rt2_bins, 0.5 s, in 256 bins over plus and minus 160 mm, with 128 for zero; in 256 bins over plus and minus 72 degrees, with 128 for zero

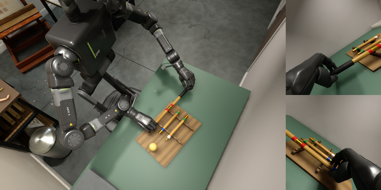R 425 -195 834, 43 2 -90, 90 -15 42, 12, tips 15 31 124, 21 60 124, 4 58 124, -10 50 117, -28 59 109. L 529 116 836, 37 -39 -85, -79 35 -50, 15, tips 13 -33 124, 22 -63 127, 3 -61 126, -12 -48 116, -28 -55 110. Base. Camera 607 -461 1860, -28 37 -89, 90 42 -11

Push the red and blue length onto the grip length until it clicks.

0 138 156 117 128 128 129 255 128 128 128 128 128 128 128 128 128 128 128 128 128 128 128 137 157 116 128 129 129 255 128 128 128 128 128 128 128 128 128 128 128 128 128 128 128 128 128 128
